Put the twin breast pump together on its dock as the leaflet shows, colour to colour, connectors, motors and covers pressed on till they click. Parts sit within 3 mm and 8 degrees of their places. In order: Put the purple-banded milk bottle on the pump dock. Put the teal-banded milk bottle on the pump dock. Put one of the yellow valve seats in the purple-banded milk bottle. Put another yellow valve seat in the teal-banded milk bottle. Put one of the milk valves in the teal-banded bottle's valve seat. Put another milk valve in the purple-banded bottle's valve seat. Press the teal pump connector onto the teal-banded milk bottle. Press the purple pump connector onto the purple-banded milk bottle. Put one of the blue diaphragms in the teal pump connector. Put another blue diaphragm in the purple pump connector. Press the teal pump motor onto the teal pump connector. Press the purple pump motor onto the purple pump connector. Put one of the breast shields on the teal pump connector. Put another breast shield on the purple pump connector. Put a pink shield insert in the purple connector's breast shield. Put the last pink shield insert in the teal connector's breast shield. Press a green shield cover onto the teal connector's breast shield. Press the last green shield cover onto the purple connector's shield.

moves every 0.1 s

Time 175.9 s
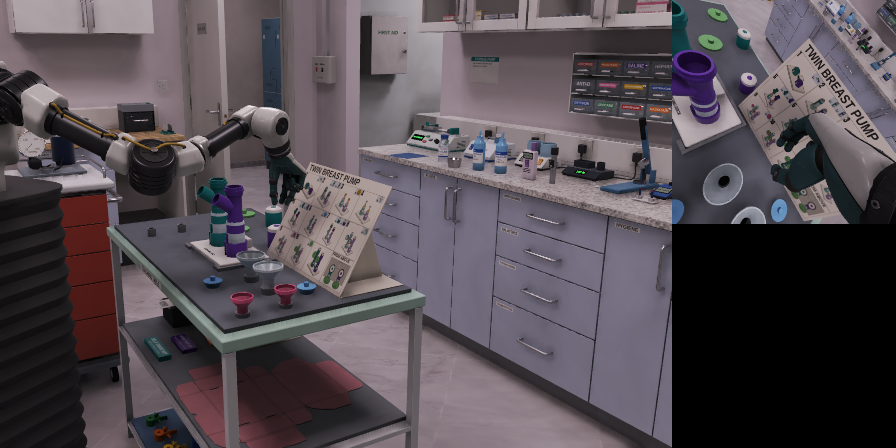C515 R462599673485598491550515585029t515525624i524569625m506569625r490540566l479539559e395564609

R528528458499510500500
R525530459500509498500
R523532460500509497500
R520534463501508496500
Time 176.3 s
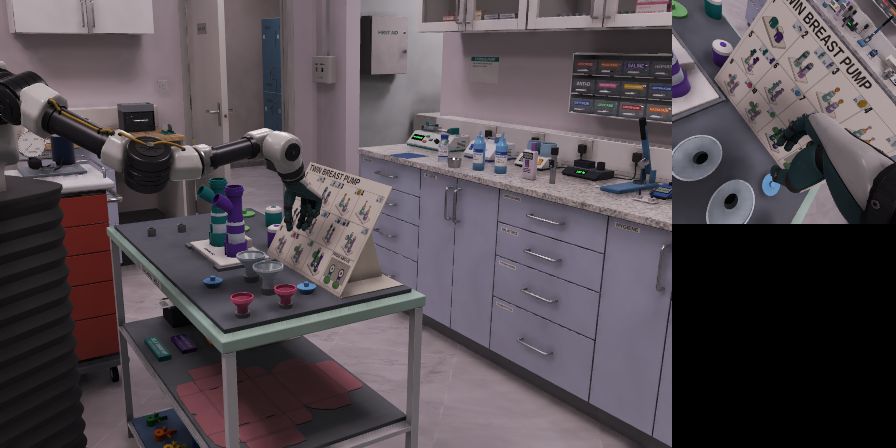C515 R473613657486599493561515578030t515524624i524570625m506570625r490540566l479539560e395561603

R516536467502508495500
R511536472502506493500
R506535478502505493500
R502531485502504493500
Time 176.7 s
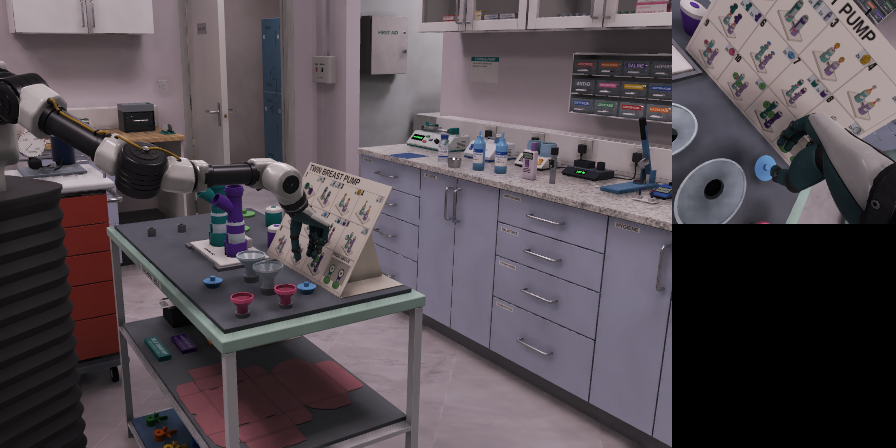C515 R478628646494600497568507573030t515524624i524570625m506570625r490540566l479539560e392563598

R500527490502503494500
R498521493502502495500
R497517496502501497500
R497511498501501498500
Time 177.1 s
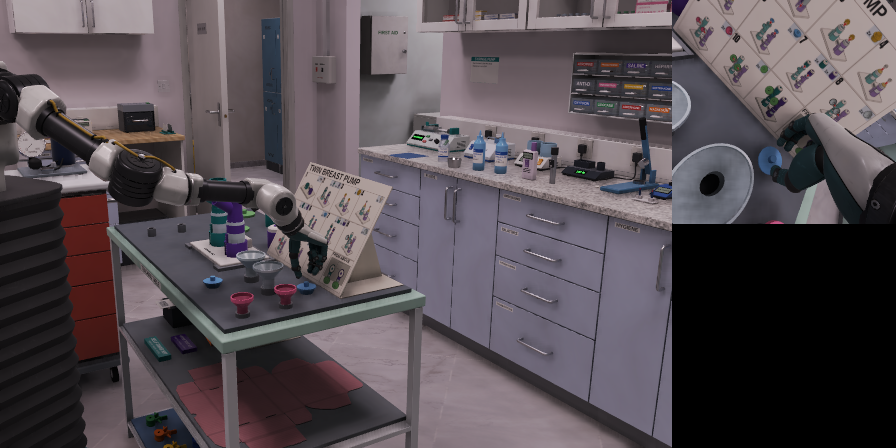C515 R478637643499600500570501571030t515524624i524570625m506570625r490540566l479539560e390567596

hold
R498500500500500499500
R498498500
hold
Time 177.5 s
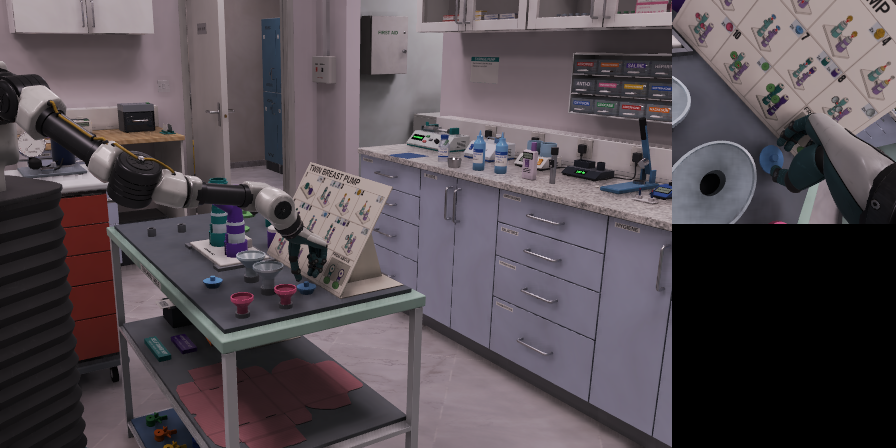C515 R478638643500600500570500571030t515524624i524570625m506570625r490540566l479539560e389568596

R498499501t500504500i500496500m500496500
R498506501
R497513500i500496500m500496500
R497511500t500503500i500496500m500496500
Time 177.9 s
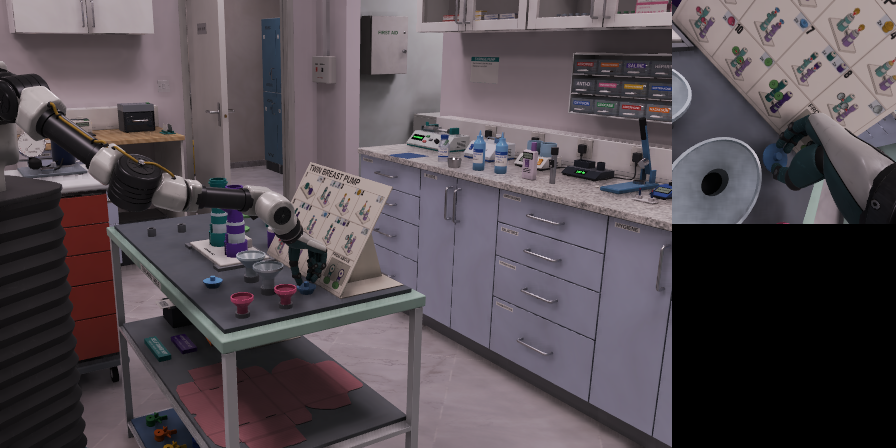C515 R478642643500600500570500571022t515528624i524565625m506565625r490540566l479539560e389570598

R498504501500500500500t500503500i500496500m500496500
Ri500496500m500496500
R498499500t499503500i500496500m500495500
Rt499503500i500496500m500495500
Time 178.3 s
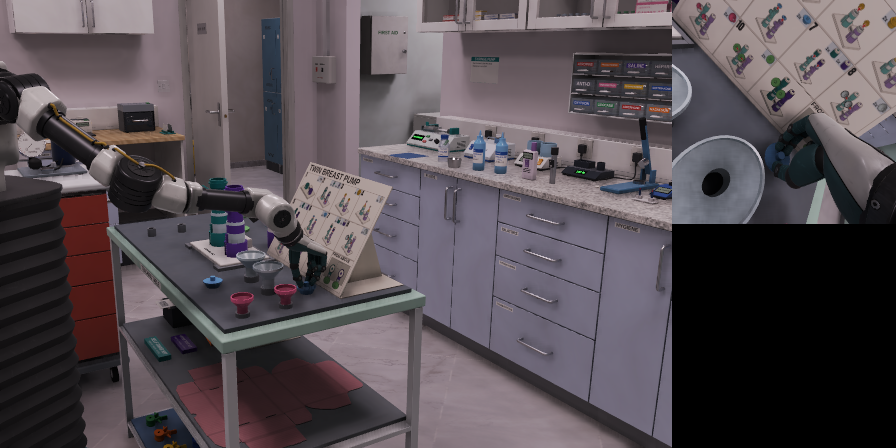C515 R478643643500600500570500571014t515531624i524561625m506560625r490540566l479539560e388571600

Ri500496500m500495500
Rt500503500i500496500m500501500
Rt500503500i500496500m500502500
Rt500504500i500495500m500502500
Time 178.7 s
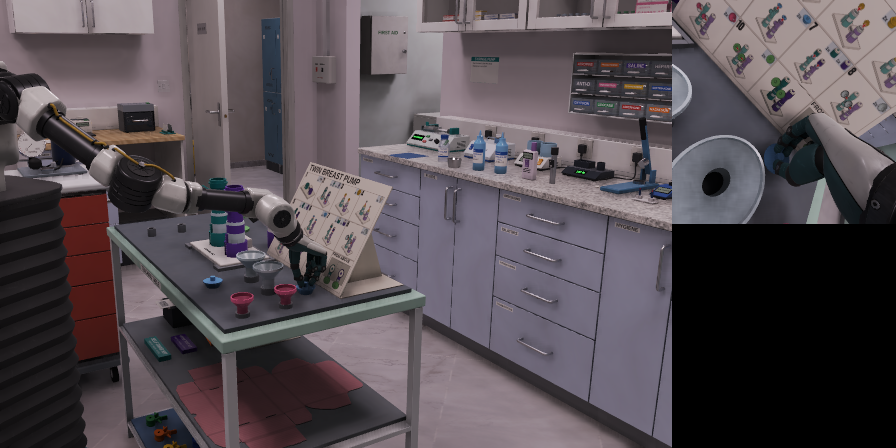C515 R478643643500600500570500571009t515534624i524556625m506560625r490540566l479539560e388571600

Rt500502500i500495500
R498498500t500502499i499499499m500498499
R498498500t501508497i499497498m500496498r500500498l500500498
Rt502513495i498495497m500494497r500500497l501500497
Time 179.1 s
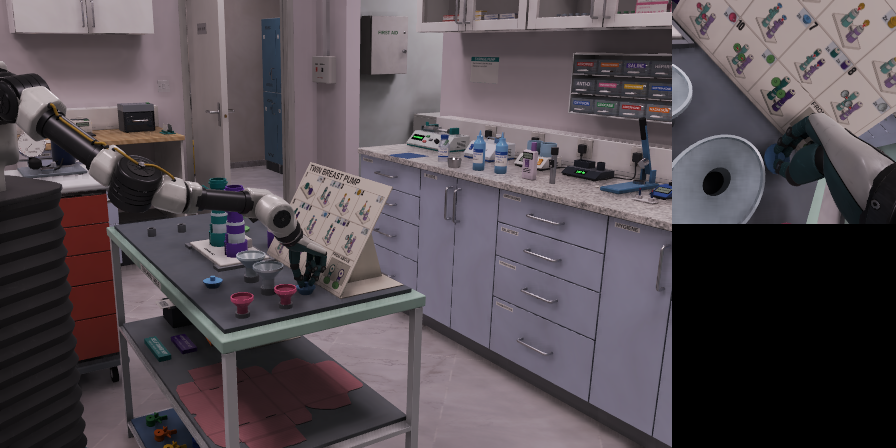C515 R478643643500600500570500571006t515536624i524555625m506558624r490540565l478539559e388571599

Rt502511497i499495498
Rm499496499r500500497l501501497
Ri499494498r500500497
R498497501l500500498
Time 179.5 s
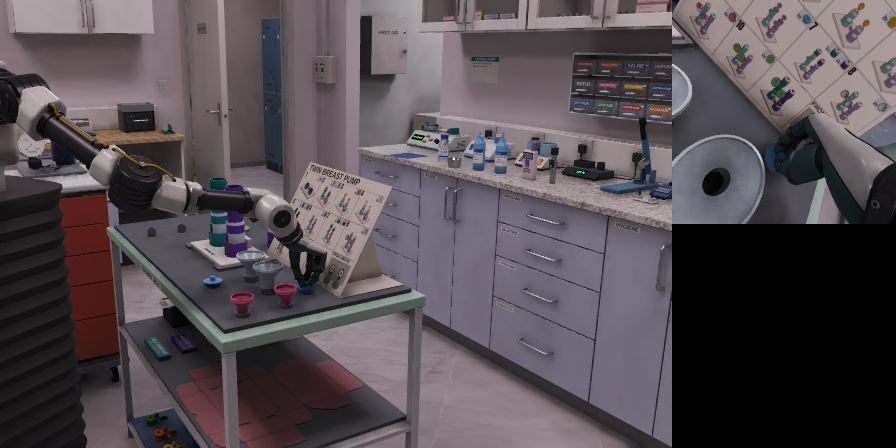C515 R478643643500600500570500571004t515537624i524555625m506558625r490540562l479540556e388571599

Rm500495498r500500497l500500498
R499492501
R500482501t501510497r500500497l500501498
R500473507
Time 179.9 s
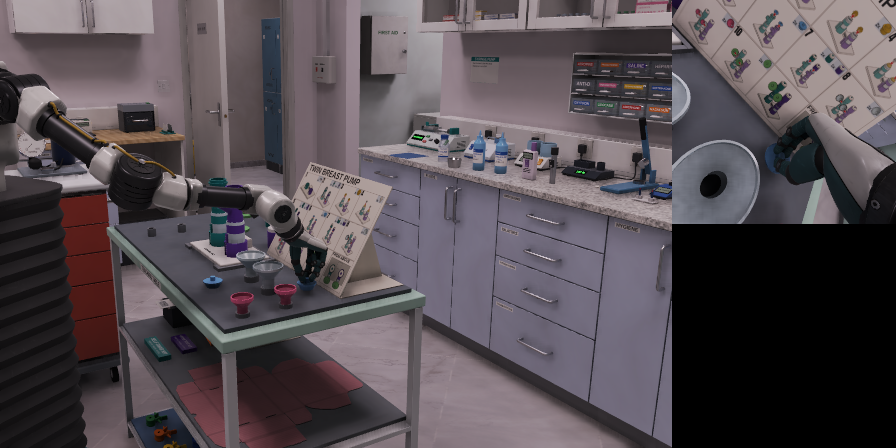C515 R478639644500600500570500571004t515537624i524554625m506557625r490540559l479540553e389570598

R499469517500499501500m500495498r500501498l500501498
R499467528
R499466537501499501500
R499466542i498494498r499501499l500501499
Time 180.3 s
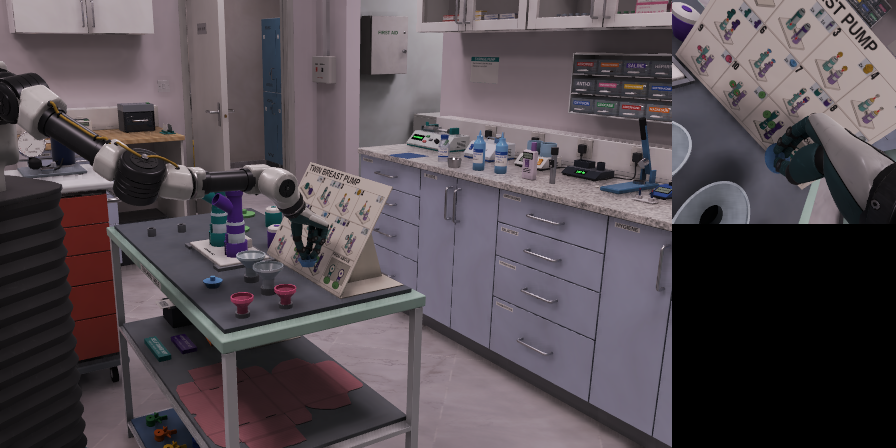C515 R478626655499600501569500572004t515537624i524554625m506557625r491541557l479541552e391568600

R499466545
R500465544500499500500t500507497i499495498r499501499
R499463543m500496498r500501499
R498461541
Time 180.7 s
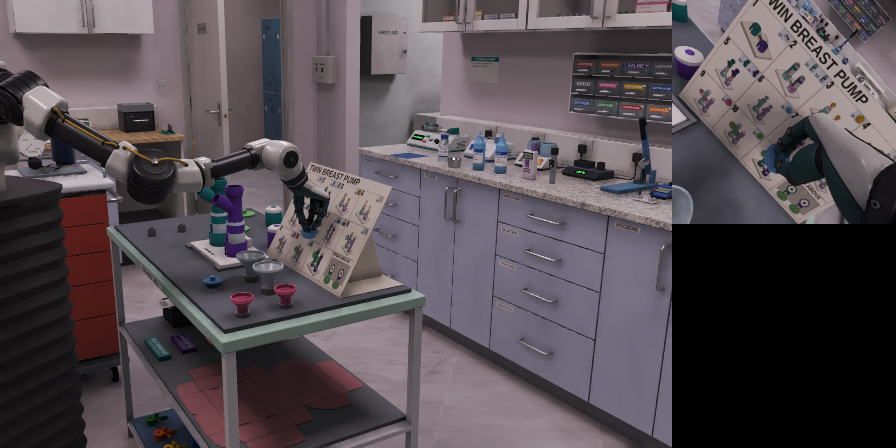C515 R479612673499600501569500573004t515536623i524554625m506557624r490542556l478542551e393570614

R497461539t501508498i499496499r500501499
R496459537
R495459535
R495461529499501499500
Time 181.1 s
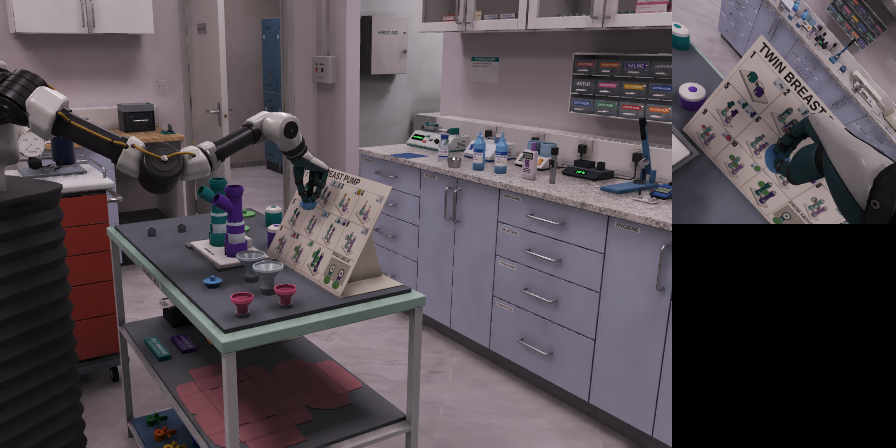C515 R478597688499600501569500573004t515536624i524554625m506557624r490543556l478542551e394569630

R495464524
R494467520
R494471516
R494474513500501499500
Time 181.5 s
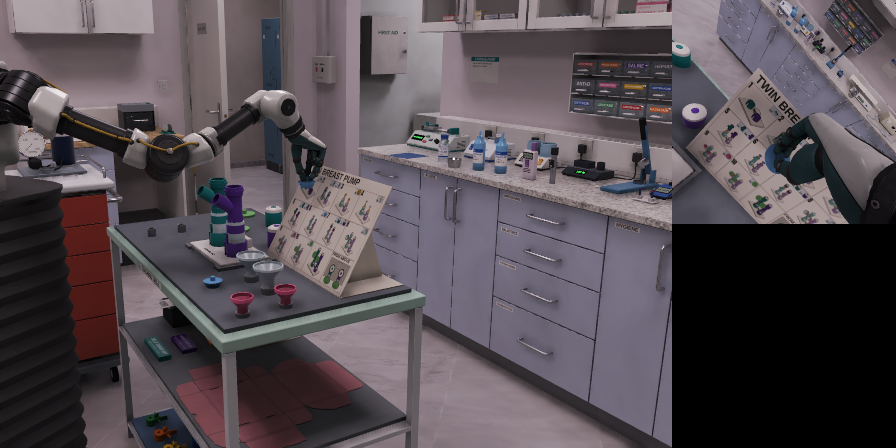C515 R476585696499600500569500572004t515536624i524554625m506557624r490543556l478542551e395565641

R495479509
R496485507
hold
hold
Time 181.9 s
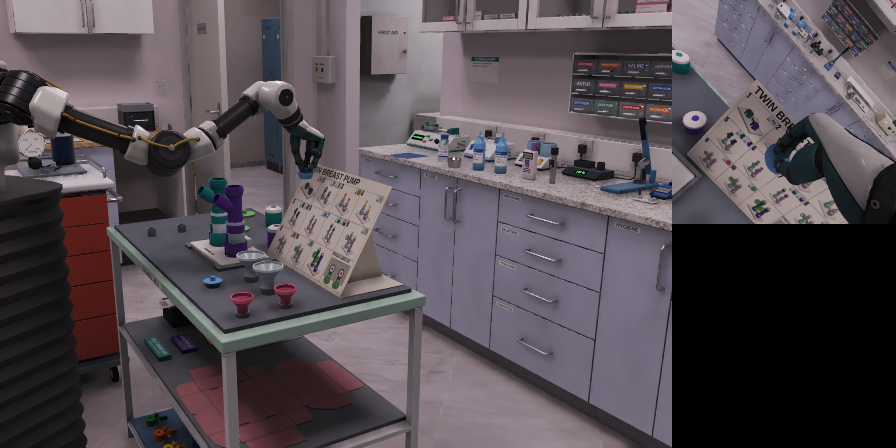C515 R476580698500600500570500571004t515536624i524554625m506557624r490543556l478542551e395562645

hold
hold
R498497499
hold
hold
R498498499
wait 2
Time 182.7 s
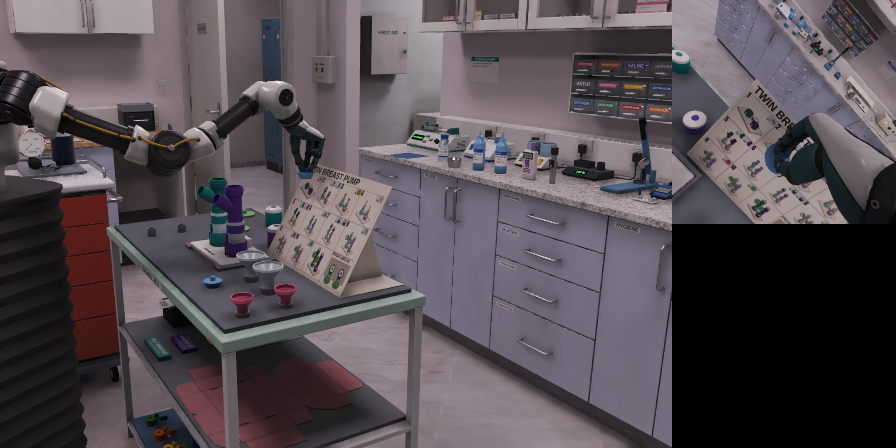C515 R476580698500600500570500571004t515536624i524554625m506557624r490543556l478542551e395563645

B500503500
B500511500
B500522500
B500534500
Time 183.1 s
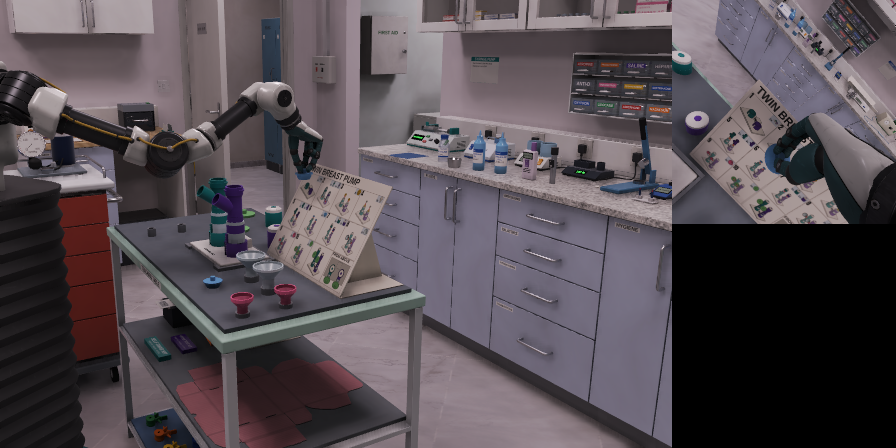C515 R473581699500600500570500571004t515536624i524554625m506557624r490543556l478542551e391563647

B500545500
B500554500
B500562500
B500566500
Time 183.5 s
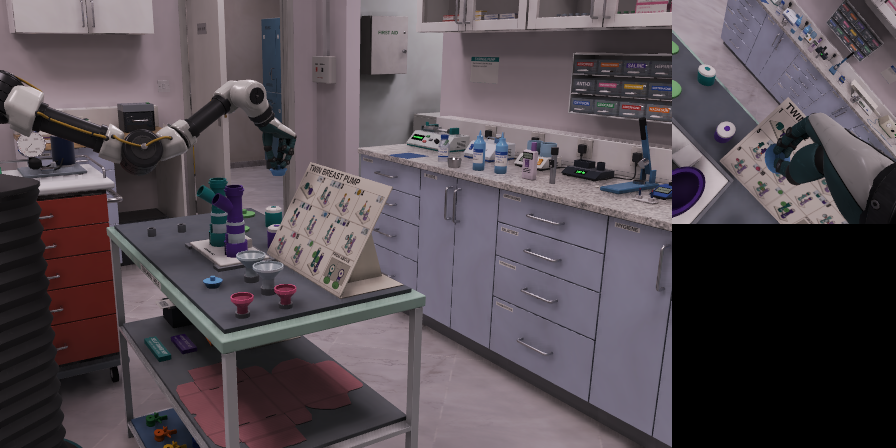C515 R453580711500600500570500572004t515536624i524554625m506557624r490543556l478542551e373563657

B500569500
B500568500
B500567501
B500562501
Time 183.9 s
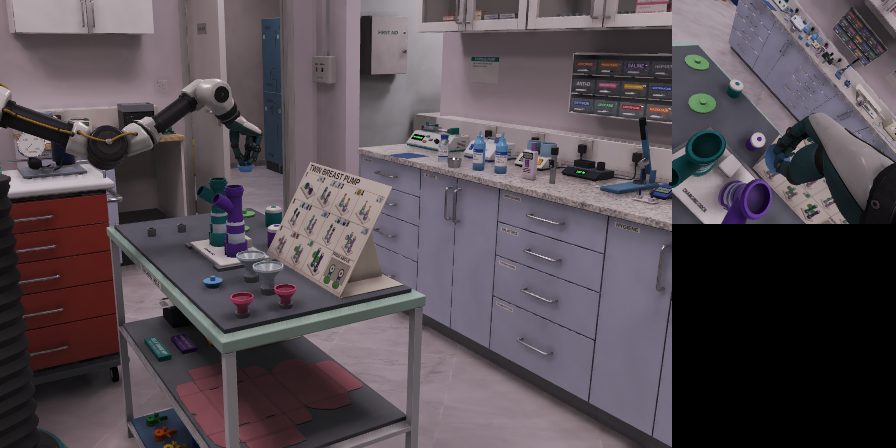C515 R428580725500600500570500571004t515536624i524554625m506557624r490543556l478542551e348563671

B500555500
B500548500
B500538500
B500527500
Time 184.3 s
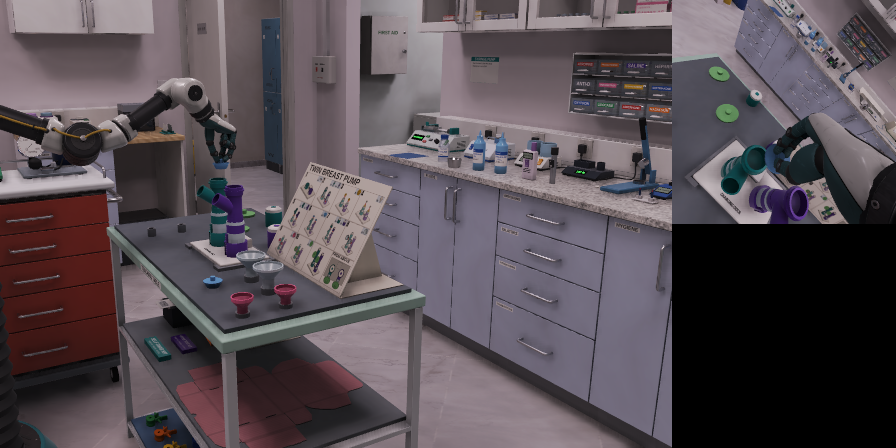C515 R410580735500600500570500572004t515536624i524554625m506557624r490543556l478542551e330562681

B500514500
hold
hold
hold
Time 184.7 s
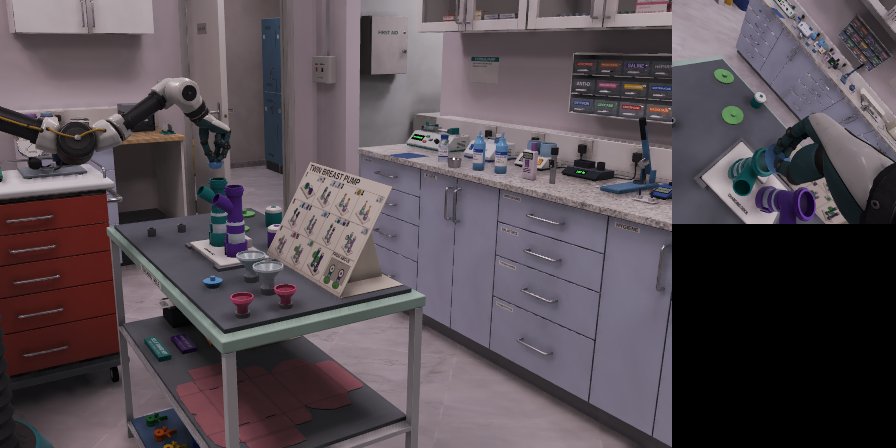C515 R408580737500600500570500572004t515536624i524554625m506557624r490543556l478542551e327562683

hold
hold
hold
hold
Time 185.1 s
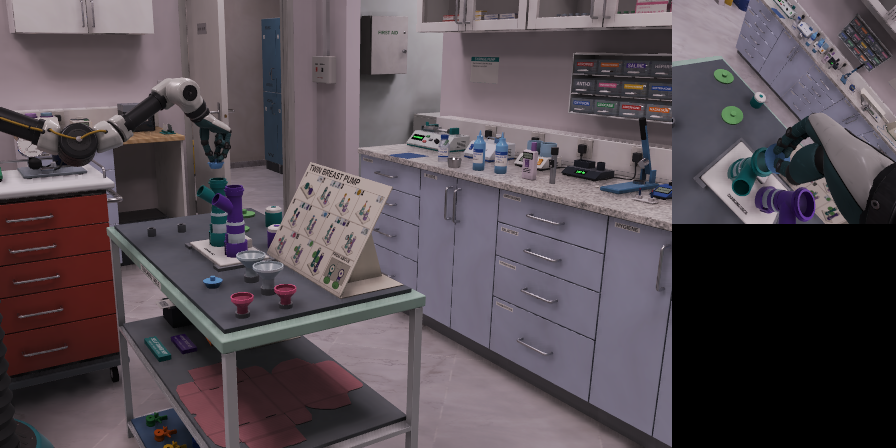C515 R408580737500600500570500572004t515536624i524554625m506557624r490543556l478542551e327563683

hold
hold
hold
R499504500
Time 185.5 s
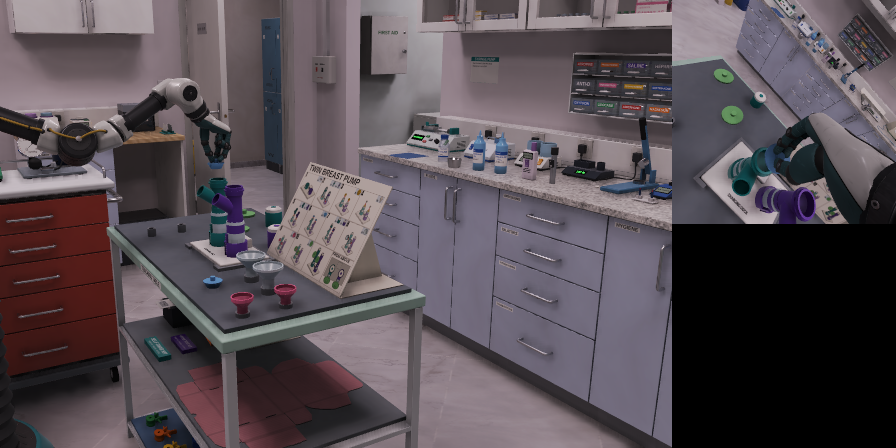C515 R408580737500600500570500572004t515536624i524554625m506557624r490543556l478542551e327563683

R499510500
R499513500
R499509500
R499504500
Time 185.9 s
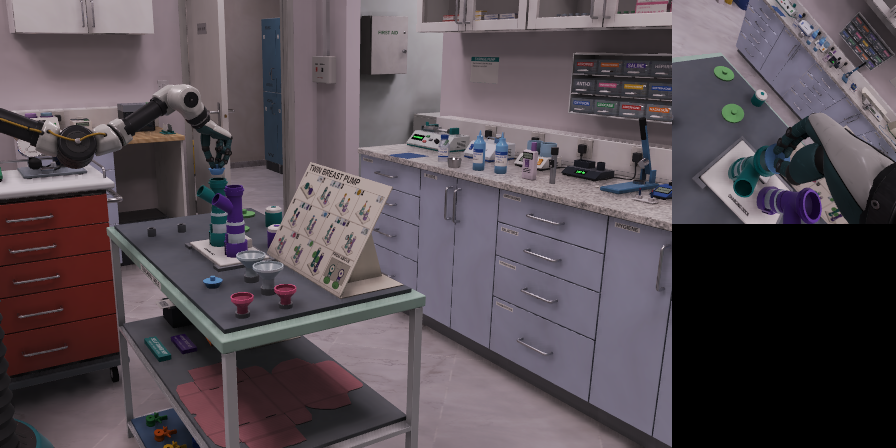C515 R408585737500600500570500572004t515536624i524554625m506557624r490543556l478542551e326564683

hold
hold
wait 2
R498501500502500500500
R499505500504500501500
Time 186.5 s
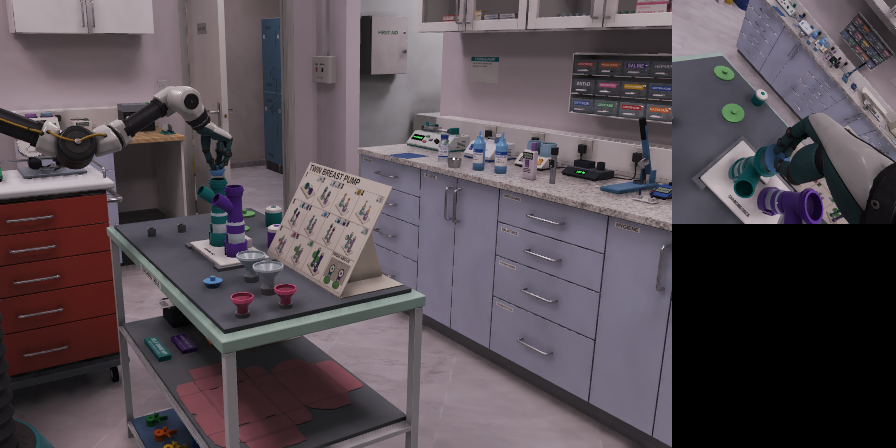C515 R408586737500600501570499572004t515536624i524554625m506557624r490543556l478542551e326565682

R499506500
R499505499502500500500
R498505500
R498506499
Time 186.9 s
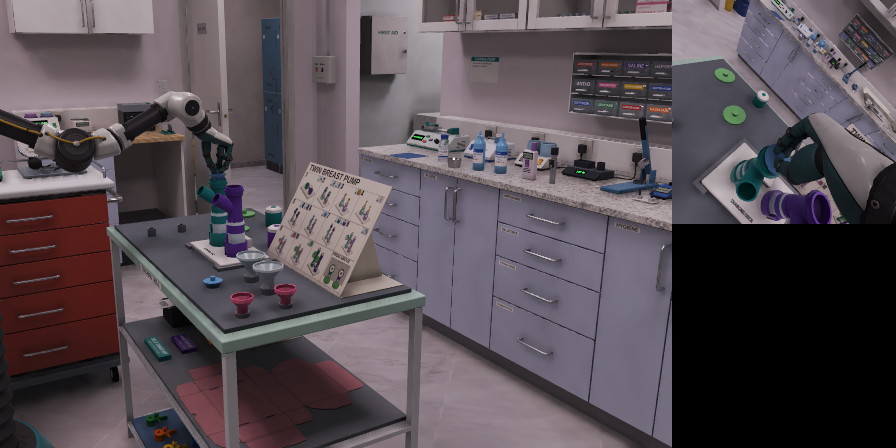C515 R409589737500600504570497572004t515536624i524554625m506557624r490543556l478542551e326566680

R498506500
R498505500
R498502500
R498500499
